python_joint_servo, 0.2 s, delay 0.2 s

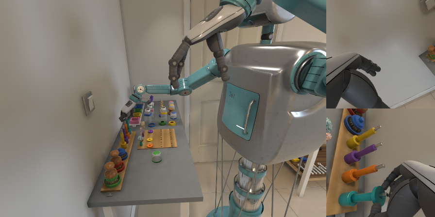R joints 41 41 -19 63 60 -56 -54, 595 -448 110, 22 -26 -94, 78 62 1, 18, tips 16 23 107, 17 69 108, 6 44 67. L joints 107 53 -56 121 86 -110 63, 396 231 492, 0 0 -100, -100 0 0, 96, tips 15 12 123, 21 -106 124, 4 -106 125. Torso joints 412. Base. Camera 550 569 570, -18 -91 -37, -98 22 -5
right.servo_j([0.708, 0.721, -0.333, 1.102, 1.042, -0.977, -0.940])
right.gripper.move(0.018)
right.move_thumb(0.016, 0.023, 0.107)
right.move_index(0.017, 0.069, 0.108)
right.move_middle(0.006, 0.044, 0.067)
left.servo_j([1.876, 0.927, -0.985, 2.110, 1.495, -1.912, 1.101])
left.gripper.move(0.096)
left.move_thumb(0.015, 0.012, 0.123)
left.move_index(0.021, -0.106, 0.124)
left.move_middle(0.004, -0.106, 0.125)
torso.move(0.412)
base.move(0.000, 0.000, 0.000)

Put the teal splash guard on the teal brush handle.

right.gripper.move(0.022)
right.move_thumb(0.016, 0.020, 0.107)
right.move_index(0.017, 0.072, 0.108)
right.move_middle(0.006, 0.044, 0.066)
